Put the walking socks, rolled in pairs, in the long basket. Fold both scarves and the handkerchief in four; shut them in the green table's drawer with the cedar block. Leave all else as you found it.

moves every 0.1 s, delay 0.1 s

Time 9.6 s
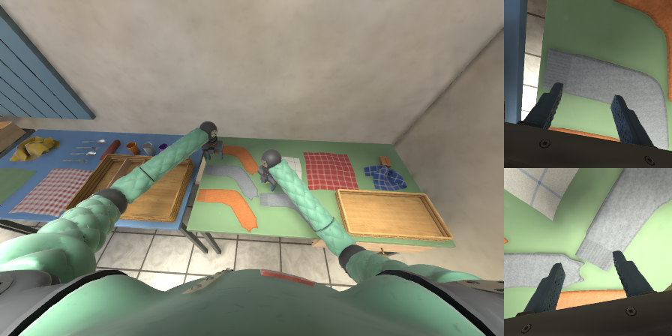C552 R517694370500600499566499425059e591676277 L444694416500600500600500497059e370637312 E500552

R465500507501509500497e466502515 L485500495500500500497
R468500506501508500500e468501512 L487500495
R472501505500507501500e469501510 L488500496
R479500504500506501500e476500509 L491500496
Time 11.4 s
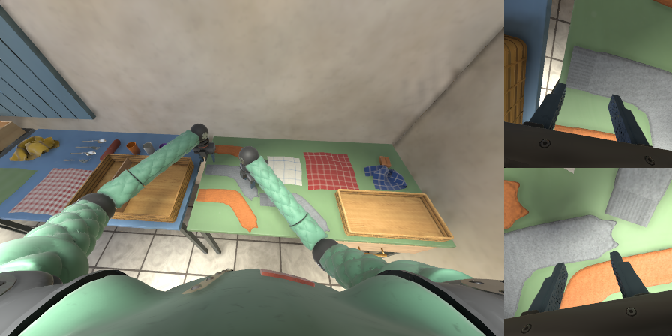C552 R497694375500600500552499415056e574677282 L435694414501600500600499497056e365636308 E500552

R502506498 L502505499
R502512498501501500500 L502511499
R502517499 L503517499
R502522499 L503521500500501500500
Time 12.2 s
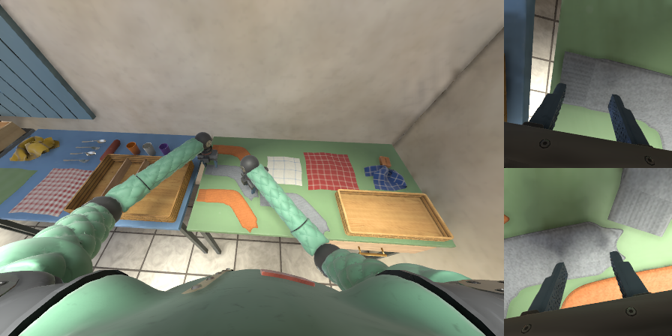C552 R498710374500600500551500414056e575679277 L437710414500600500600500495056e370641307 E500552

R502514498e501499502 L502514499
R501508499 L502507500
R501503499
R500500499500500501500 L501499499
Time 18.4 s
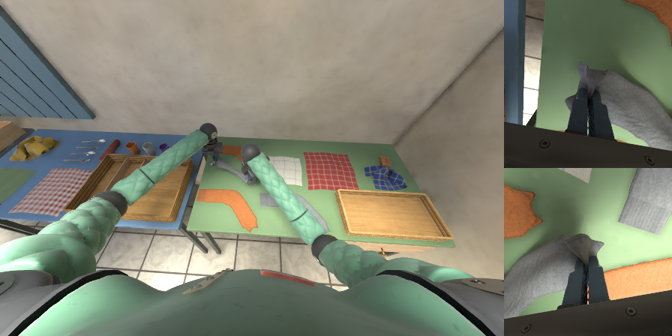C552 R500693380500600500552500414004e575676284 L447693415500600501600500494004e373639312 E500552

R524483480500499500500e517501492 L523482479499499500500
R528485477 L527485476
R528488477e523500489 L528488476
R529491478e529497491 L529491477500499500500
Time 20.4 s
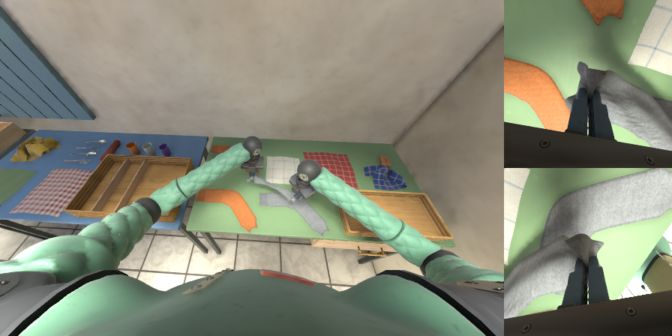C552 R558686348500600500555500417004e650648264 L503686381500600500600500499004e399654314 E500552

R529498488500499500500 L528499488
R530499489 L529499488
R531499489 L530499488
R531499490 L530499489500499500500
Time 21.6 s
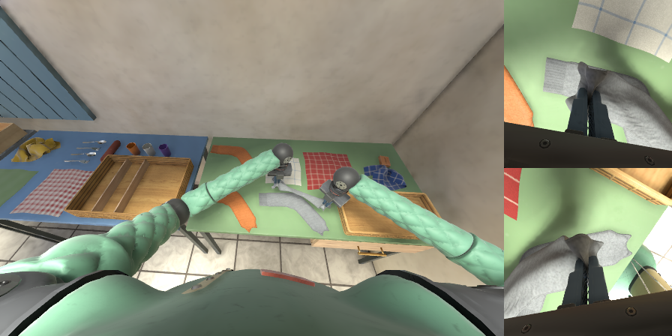C552 R587686340499600500557500418004e672625248 L532686372500600500600500501004e421658316 E500552

hold
hold
L500498499
hold
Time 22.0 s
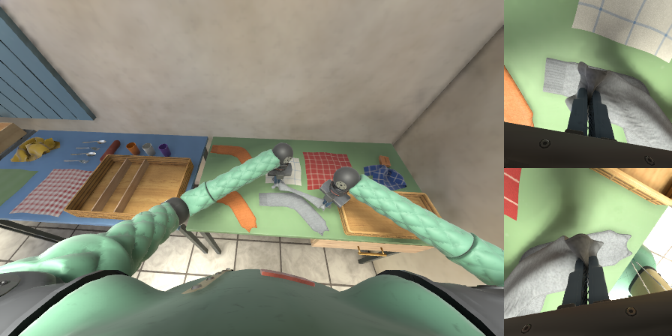C552 R587686340500600500557500418004e673624247 L532686372500600500600500501004e421658316 E500552

R498498499
hold
hold
hold
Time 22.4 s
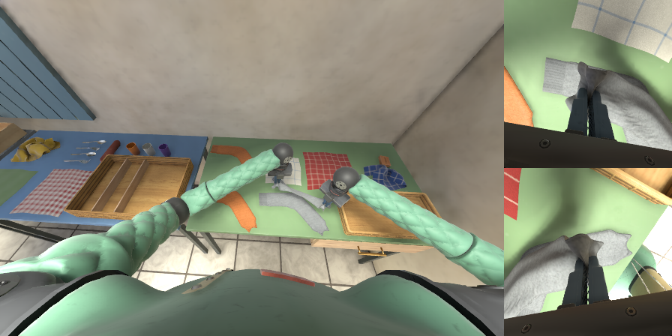C552 R587686340500600500557500418004e672625247 L532686372500600500600500501004e421658316 E500552

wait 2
R501500503 L501500503
R504501508 L503501507
R506503514 L506502512
R507504516 L507504515
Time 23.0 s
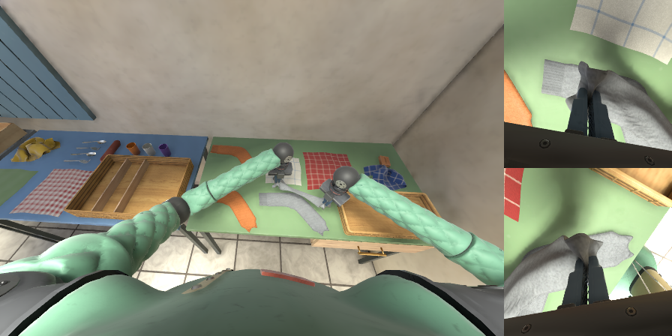C552 R588687343500600500557500418004e672625249 L533687374500600500600500501004e424657318 E500552

R507506516 L507506515
R505507513 L505507511
R503508508 L503508507
R501509503 L500509502
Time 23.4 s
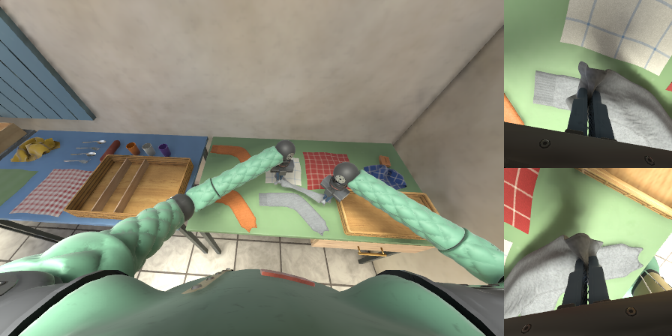C552 R591690349499600500557500418004e670627251 L536690379500600499600500501004e426656319 E500552

R498510497 L497510497
R495511492 L495512493
R493513489 L494513489
R492514487 L492514486
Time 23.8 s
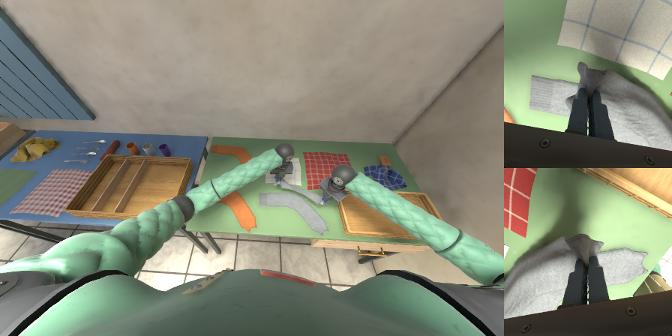C552 R590695348500600500557500418004e669629249 L535695379500600500600500501004e425658317 E500552

R491514485 L491514485
R490515483 L490515484
R490514484 L491514484
R491513485 L491514485
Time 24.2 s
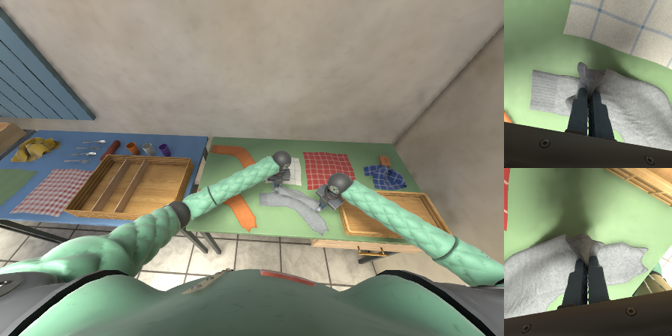C552 R587702342500600500557500418004e667632246 L532702373500600500600500501004e421661311 E500552

R491512485 L491513484e493503493
R491512484 L490512484
R491512484 L490511484
R491512485 L491512485
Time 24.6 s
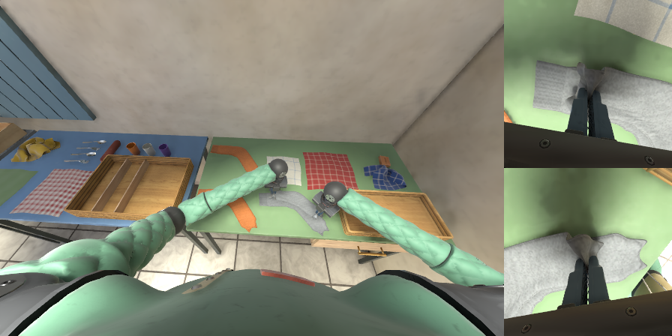C552 R583708336500600500557500418004e666634242 L528708366500600500600500501004e416664307 E500552

R493511489 L494512489
R496511492 L496511493
R498509496 L497509497
R499507499 L498507498
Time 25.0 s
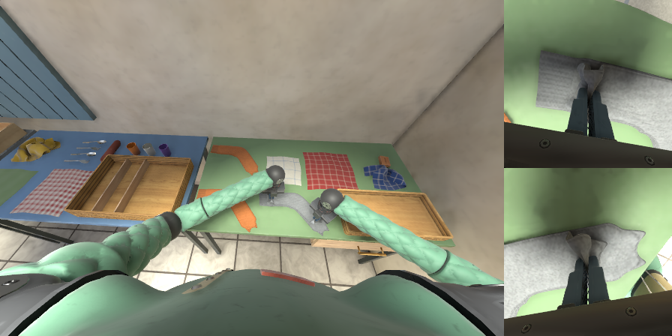C552 R582714332500600500557500418004e665636240 L526714363500600500600500501004e414665304 E500552

R499503500 L499504499
hold
hold
hold
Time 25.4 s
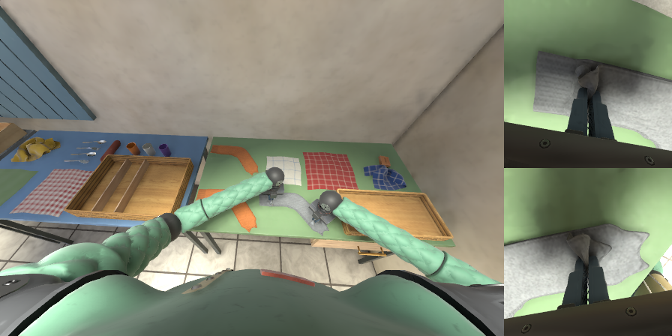C552 R581715332500600500557500418004e664637240 L526715363500600500600500501004e414666304 E500552

hold
hold
L498499499
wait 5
R499499499
hold
R499500499
R499500499500500500510 L499500499500500500510
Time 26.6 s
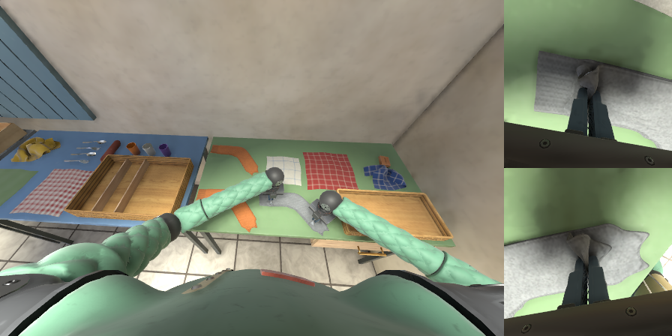C552 R581716332500600500557500418004e664637240 L526716363500600500600500501004e414666304 E500552

R500500498 L498500499
R501499497500500500517 L496499499500500500517
R502499496 L495498500
R502498495500500499507 L495499499500500500507
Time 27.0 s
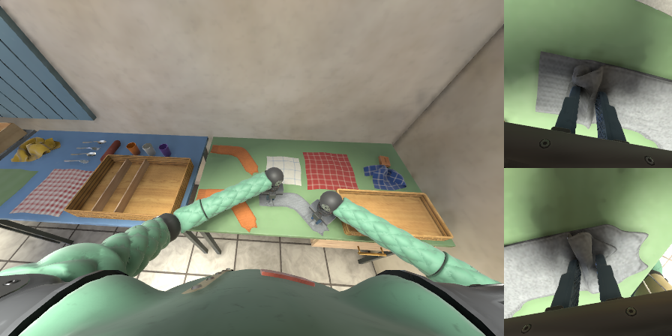C552 R582716332499600500557500418021e665636240 L525716363500600500600500501021e414666303 E500552

R502498495 L495499499
R501498496500500500508 L495499499500500500507
R501498496 L495499499
R501499495500499500507 L495498499500500500508
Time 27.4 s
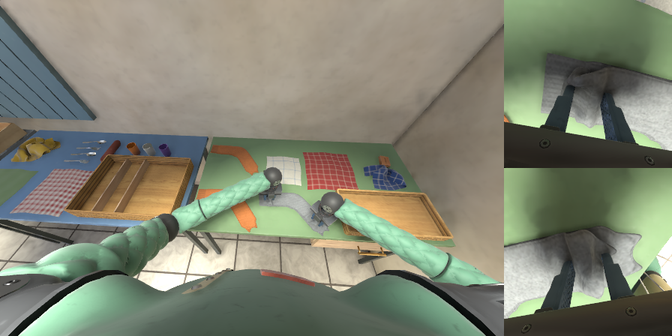C552 R583716330500600500557500418036e666635239 L523716363500600499600500501035e412665303 E500552

R502499495 L494498499
R502499496501500500508 L494499500501500500507
R502499496 L495500499
R502499495500500500507 L495499499500500500508
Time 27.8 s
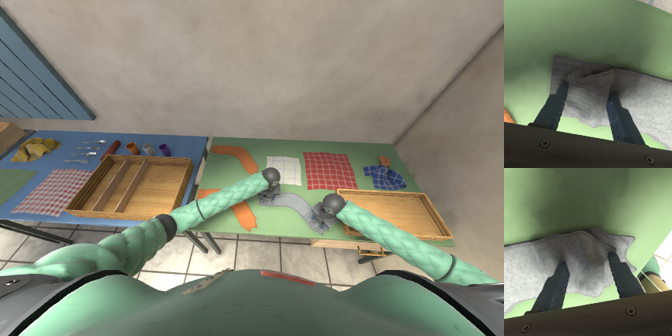C552 R584716328500600501557501418051e667633237 L521716363500600500600500501050e410665302 E500552

R502499495 L495498499
R501499496 L495498500
R501498497 L496499499
R500497498 L497500499
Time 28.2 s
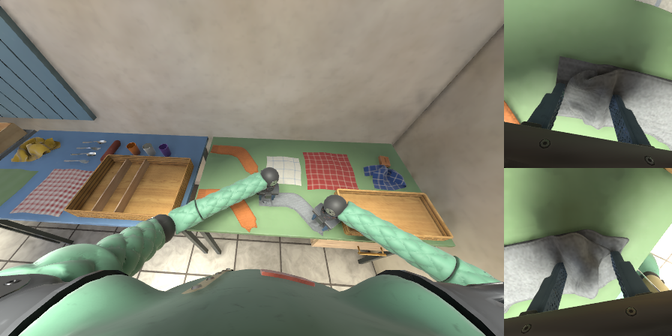C552 R585716327500600500557500418058e668632236 L519716363500600500600500501058e409665302 E500552

hold
hold
L500498499
R499495499 L500495499
R499490499 L499491499
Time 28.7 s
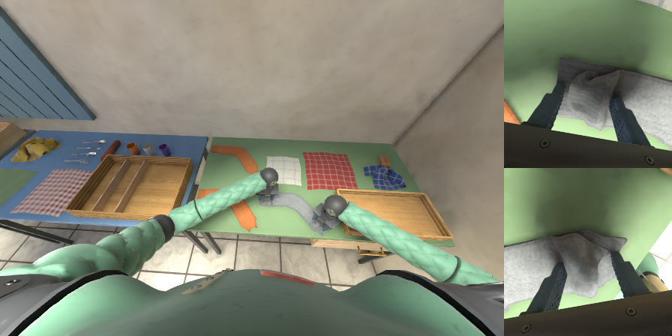C552 R585715327500600500557500418058e668632236 L519716363500600500600500501058e409665302 E500552

R499484499 L499485500
R499481499 L499481500
R499479499 L499479499
R500480499 L499480498
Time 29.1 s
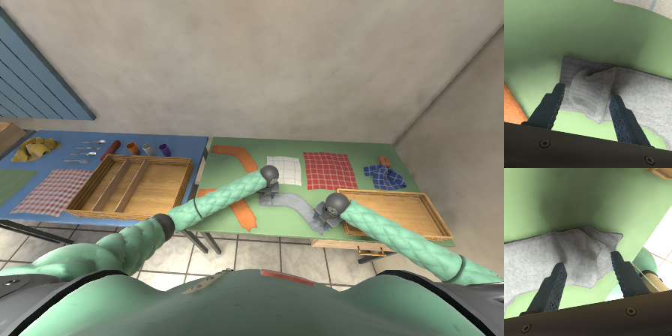C552 R585710327500600500557500418058e670630237 L519711363500600500600500501058e408665303 E500552

R500483499 L499484499
R499488499 L500488499
R498493499 L499493499
hold
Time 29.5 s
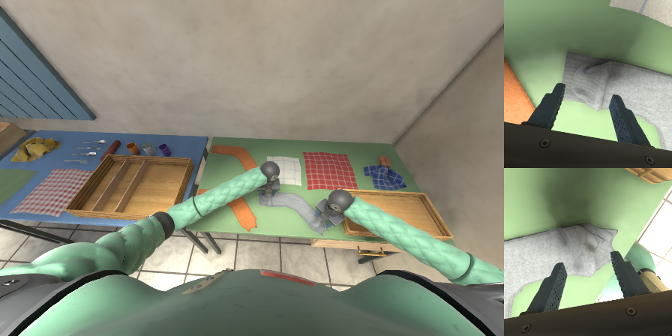C552 R585703327500600500557500418058e672627238 L519704363500600500600500501058e408664304 E500552

hold
hold
R507495501500499500500 L501498497500501500500
R516491503500497500500 L503497496500503500500
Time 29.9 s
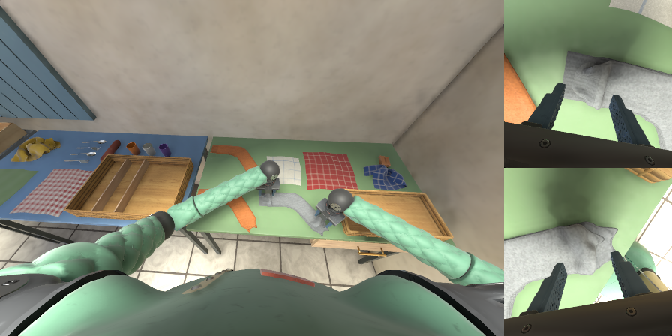C552 R586703327500600500558500418058e672626238 L519704362500600500600500500058e408664304 E500552

R525487505500495500500 L506495494500505500500
R531485506500494500500 L509495492500507500500
R536483507500493499500 L511495490500508500500
R539481509500492499500 L513494489500509500500
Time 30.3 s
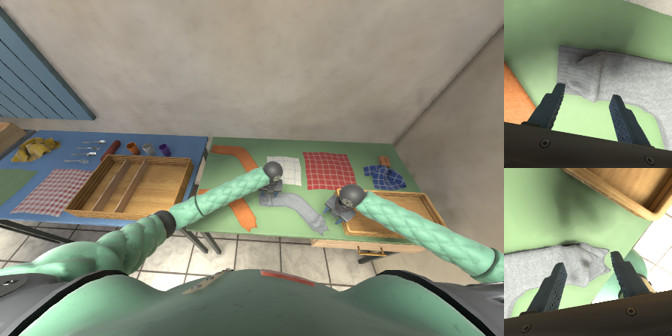C552 R599697330500600500565500424058e680613238 L523702359500600500600500491058e410663306 E500552

R537481509500492500500 L515494488500509499500
R536482508500492500500 L516495487500509499500
R535483508500492500500 L517496486500509500500e514497510
R532485508500492500500 L518496486500509500500
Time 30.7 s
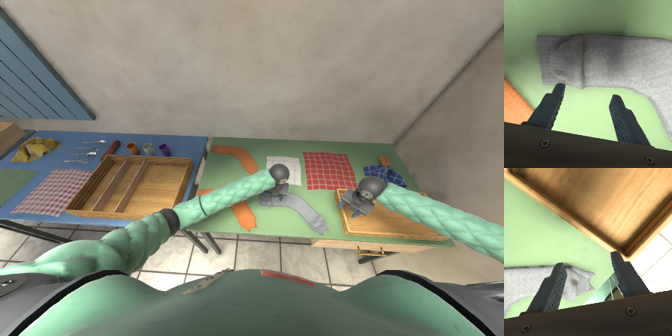C552 R615690334500600500573500432058e687595239 L530701354500600500597500478058e414663308 E500552

R530486508500492500500 L520497486500509500500
R526488507500492499500 L521497486500509500500
R523490507500491499500 L522497485501510500500
R522491508500490500500 L523498484501511500500
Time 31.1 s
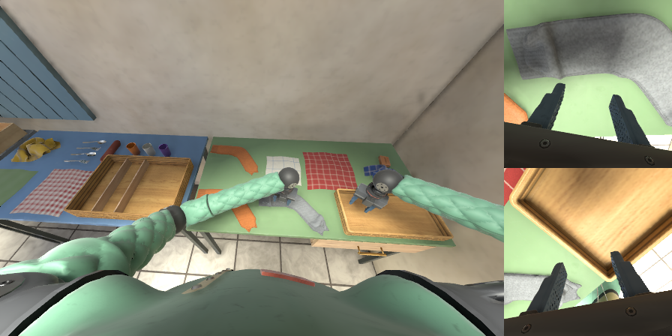C552 R627685338500600500582500442058e691582240 L539700349500600500593500464058e420662311 E500552

R521492508500488500500 L529499481500512500500
R520492508500487500500 L534499479500512501500
R520493508501487500500 L540499477501512501500
R519493508501488500500 L543499476501513501500e542495509
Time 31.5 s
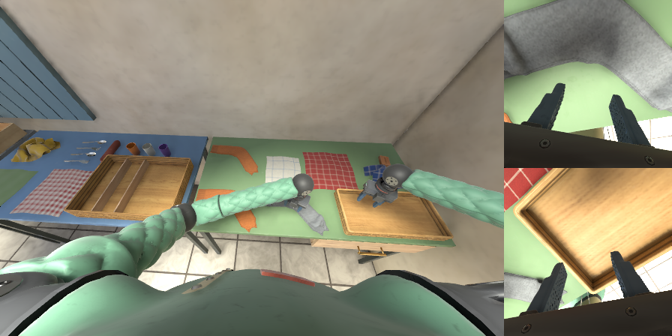C552 R636683342500600500591500458058e692575241 L554700340498600501585502448058e432662313 E500552

R518494508500487499500 L545500475501513501500e545494508
R516494509500487500500 L545500476501513501500e545494506
R514494508500487500500 L543501476501513500500e545494503
R513494507500487500500 L539501479501513500500e542493503
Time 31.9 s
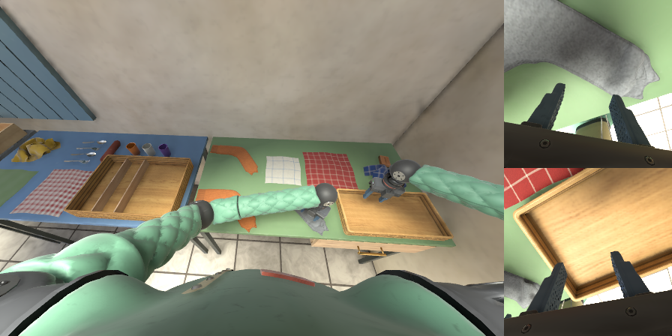C552 R642681346500600500597500474058e692573242 L571701331497600503575504434058e445660315 E500552

R510495505500487499500 L533501482501513501500e537492503
R508496503500487499500 L527502485501512501500e532492503
R505496502500488500500 L517503490501511500500
R502497501501491500500 L509506494501510500500
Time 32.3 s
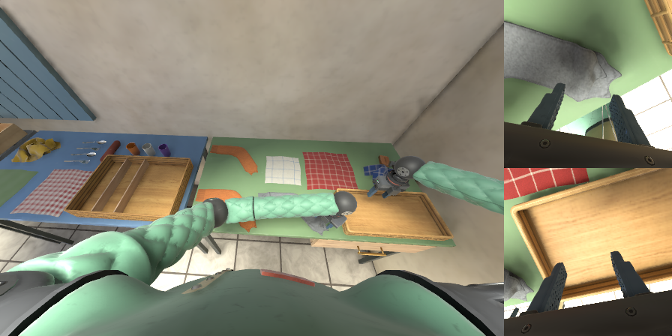C552 R647680348500600500600500493058e692571243 L585702324496600505561506421058e459657316 E500552

R500497500501495500500 L502516498500506500500
R499498499500498500500 L500525498
L499525499
L500519499
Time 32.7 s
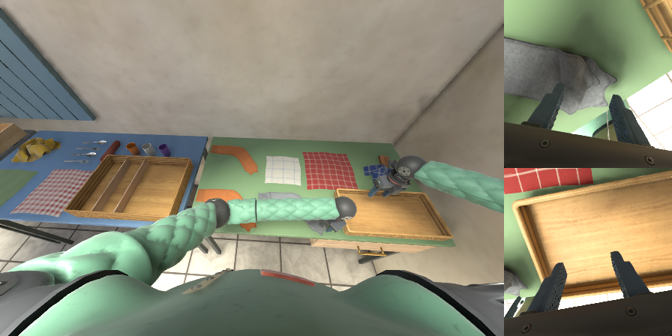C552 R647680348500600500600500500058e692571243 L586711324496600505555506417058e462658315 E500552

L499511499
hold
hold
hold
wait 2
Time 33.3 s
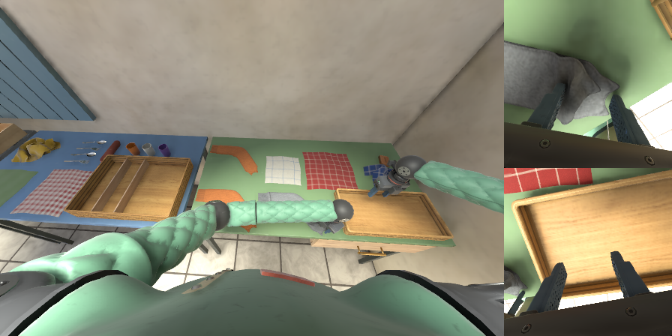C552 R647680348500600500600500500058e692571243 L586715324496600505555506417058e461658314 E500552

R499497499
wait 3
L499499499
L499500499
L499501499
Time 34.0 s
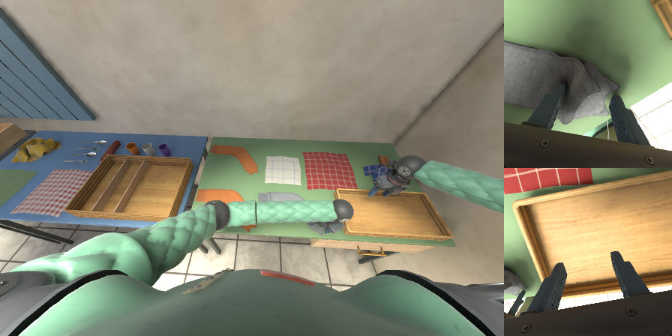C552 R647680349500600500600500500058e692571243 L586715324496600505555506417058e461658314 E500552

L499501499
L499501499
L499501499
L499501499
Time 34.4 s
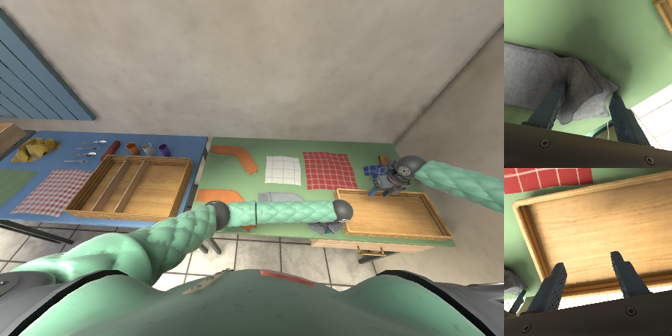C552 R647680349500600500600500500058e692571243 L586716324496600505555506417058e461659314 E500552

L499501500
L499501500
L499501499
hold
hold
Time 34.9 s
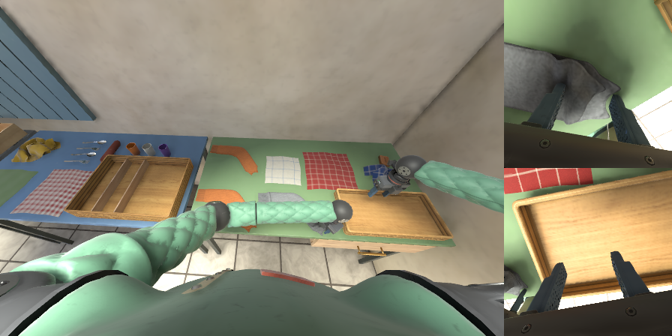C552 R647680349500600500600500500058e692571243 L586716324497600505555506417058e462659314 E500552

L498501500501500500494
L497501501
L497500502501500501488
L496500503
L496500503501500501494
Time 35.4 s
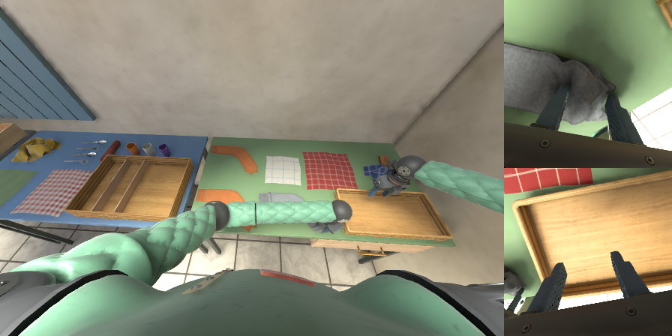C552 R647680349500600500600500500058e692571243 L586716325496600506555507417046e461659314 E500552

L496500503501500501500
L497500502501500501494
L497500502501500501500
L497500502502500501493
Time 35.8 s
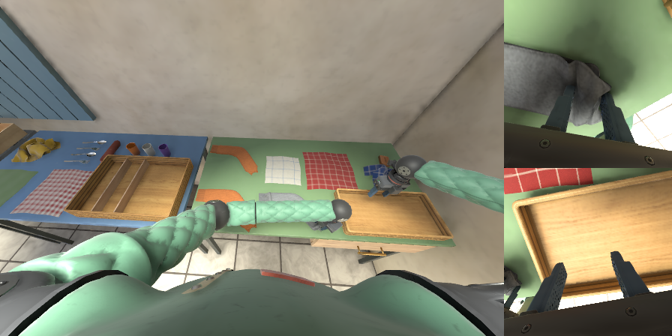C552 R647680349500600500600500500058e692571243 L585716326495600507555508417034e461658315 E500552

L496500503502500501500
L496500502502500501494
L496501502502500501500
L497500502502500502494
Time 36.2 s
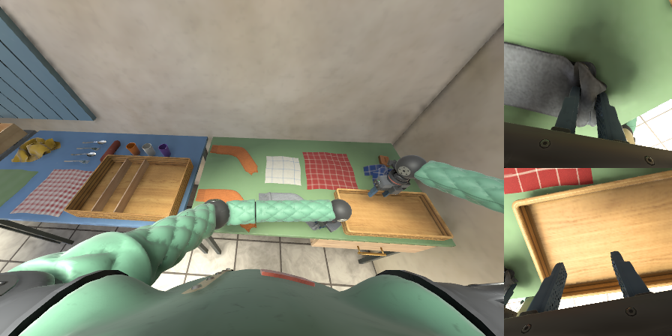C552 R647680349500600500600500500058e692571243 L584716327494599510555512417021e461658316 E500552

L497500503503500502500
L497500503504500502495
L496500503505500503500
L497500502504500503495
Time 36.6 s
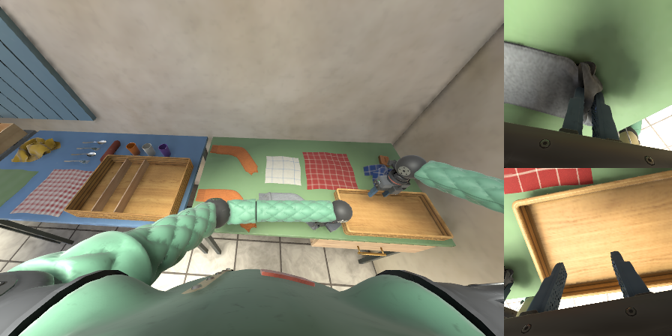C552 R647680349500600500600500500058e692571243 L583716328491599514554517418011e462657317 E500552

L498500501503500502500
L498500501502500501500
hold
hold
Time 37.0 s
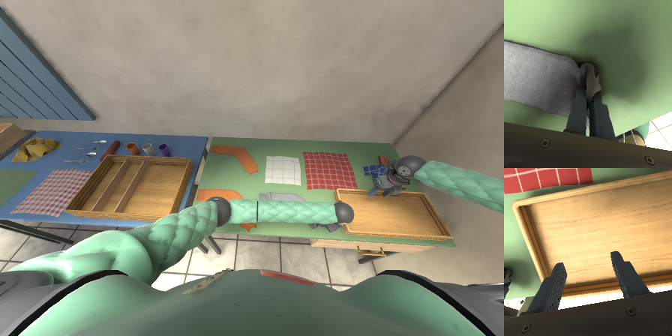C552 R647680349500600500600500500058e692571243 L583716329488598518554522419006e463656317 E500552

L499500499500500500490
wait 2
L499501499
hold
L499500499
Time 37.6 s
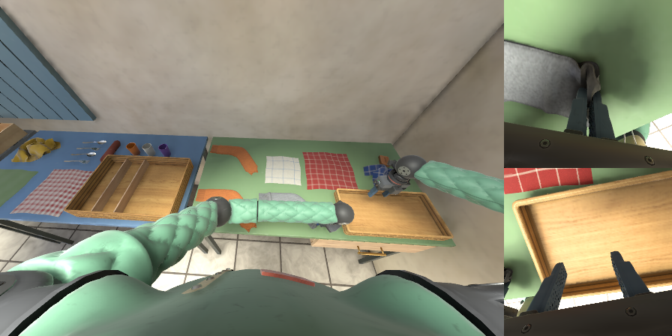C552 R647680349500600500600500500058e692571243 L583716329488598518554522419005e463656317 E500552

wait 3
L499499499499500499500
L499497499496499497500
L499495499494499495500
L499493500492500494500
L499492500490500493500
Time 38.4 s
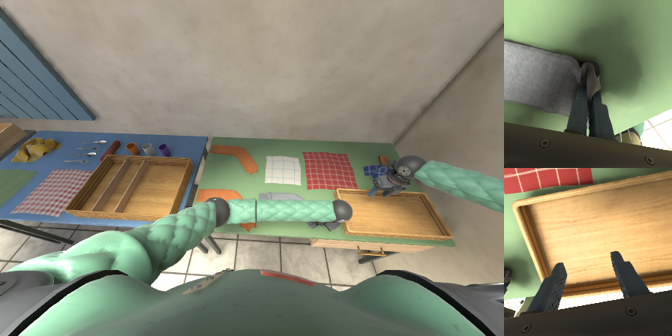C552 R647680349500600500600500500058e692571243 L583715329492599512555514418005e459657316 E500552

L499491500489500492500
L499492500489500492500
L498493500489500492500
L498494500488500492500
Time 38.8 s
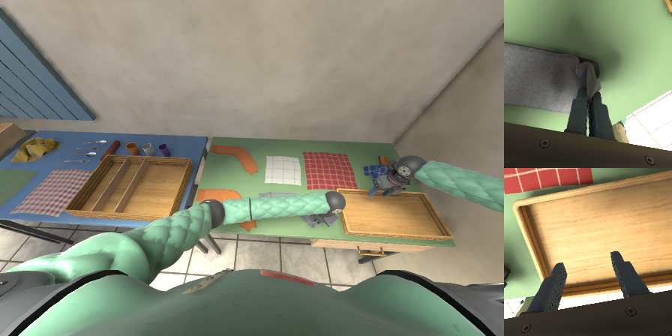C552 R647680348500600500600500500058e692571243 L582712329503600496556495417005e454660314 E500552

L498494501488500492500
L498494502489500492500
L497494503489499493500
L496495503488499492500
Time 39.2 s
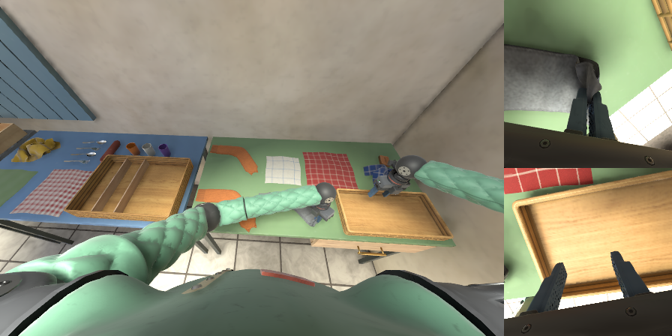C552 R647680348500600500600500500058e692571243 L582710330514597479554474420005e450662312 E500552

L496495502488500492500
L496496503489500492500
L497496503489500492500
L497497503489500492500
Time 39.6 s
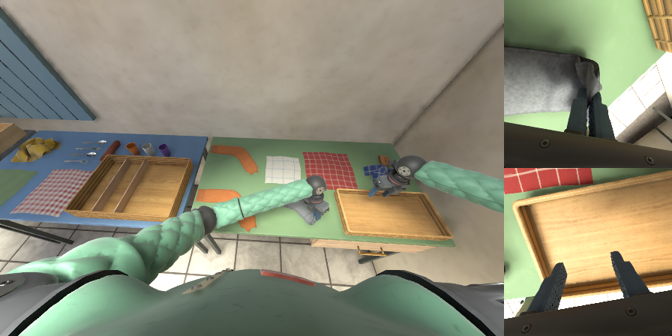C552 R647680348500600500600500500058e692571243 L581709332524591465551458425005e448664310 E500552

L496498503488500492500
L496499504488500492500
L496499504489500493500
L496499504490500493500
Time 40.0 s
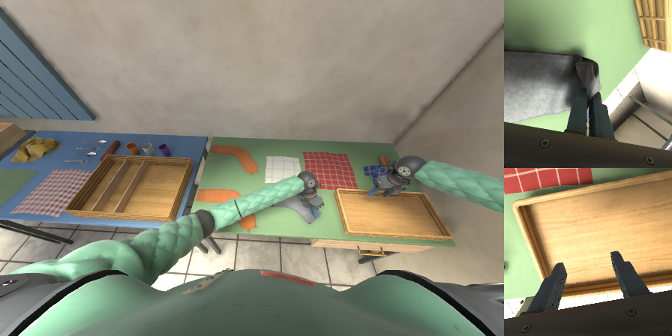C552 R647680348500600500600500500058e692571243 L580709334535578448544438435005e446666306 E500552

L496499503491500494500
L497500502493500495500
L498500501495500496500
hold
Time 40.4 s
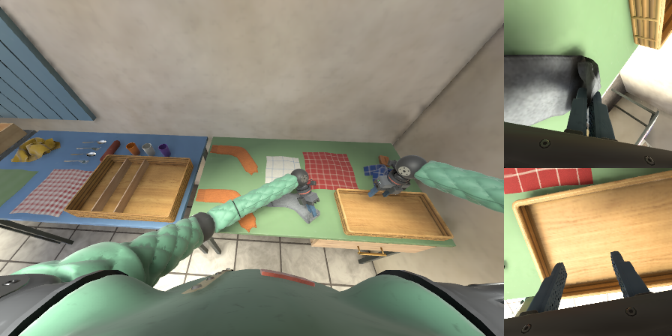C552 R647680348500600500600500500058e692571243 L579709335541569440538427443005e447667304 E500552

hold
L499498499
hold
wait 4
L498500500499500500500
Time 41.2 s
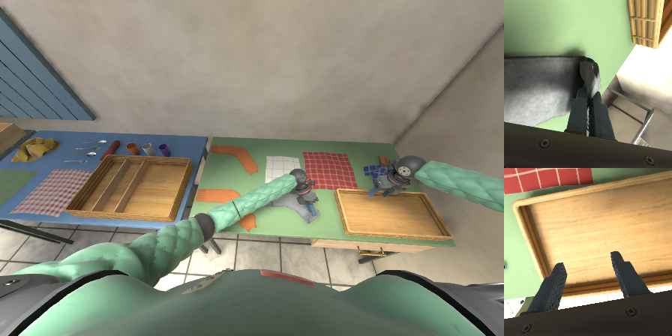C552 R647680348500600500600500500058e692571243 L578709336541567439538426444005e447667304 E500552

L497501501
L497502502499500499500
L496503504499500499500
L496503504498501499500
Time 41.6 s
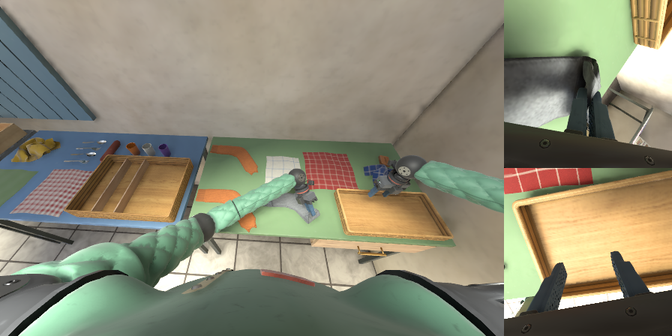C552 R647680348500600500600500500058e692571243 L577711337542566438537425445005e447667304 E500552

L496503504
L497502503499500499500
L497502502
hold
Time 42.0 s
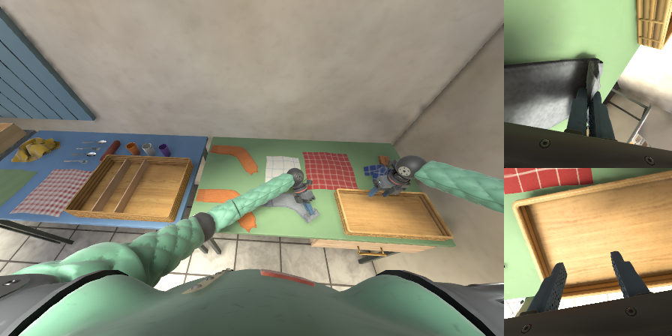C552 R647680348500600500600500500058e692571243 L576712339542564436536424447005e447667304 E500552

L498499499500500499500
hold
hold
L501495498500500500515
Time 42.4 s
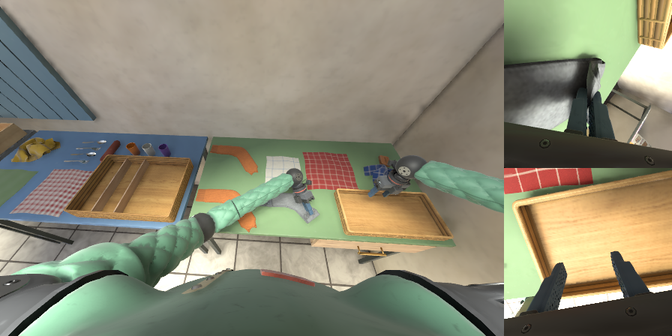C552 R647680348500600500600500500058e692571243 L576712339542564436535423447005e447667304 E500552

L503493496500500500530
L503492495
L502492495500500500531
L500493496e504496505
